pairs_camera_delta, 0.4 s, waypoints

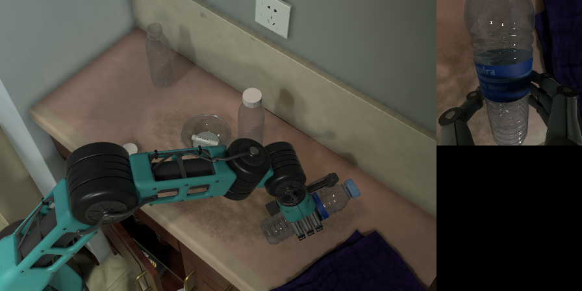R 172 147 1108, 29 47 83, 37 75 -55, 51, tips 0 -37 122, 19 30 123, 0 29 123, -19 29 123. Camera 2071, -2 -56 -83

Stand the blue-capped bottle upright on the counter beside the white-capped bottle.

position x=+6 y=-49 z=-10 rotation rx=+7.9 ry=+16.1 rz=-13.0 grip=-15 thumb thumb_x=+0 thumb_y=+5 thumb_z=+0 index index_x=+0 index_y=-3 index_z=+0 middle middle_x=+0 middle_y=-3 middle_z=+0 ring ring_x=+0 ring_y=-3 ring_z=+0
